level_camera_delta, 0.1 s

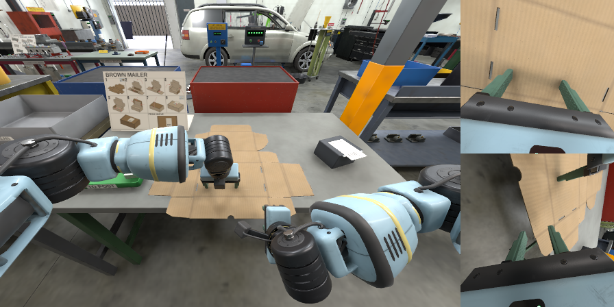R 106 433 210, 0 73 68, 1 -68 73, 44. L -32 450 342, 0 96 27, 100 0 1, 95. Base. Head 0 41. Camera 467, 0 66 75, 100 0 0

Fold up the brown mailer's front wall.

R500501503 L501511496498502500499 B500500500
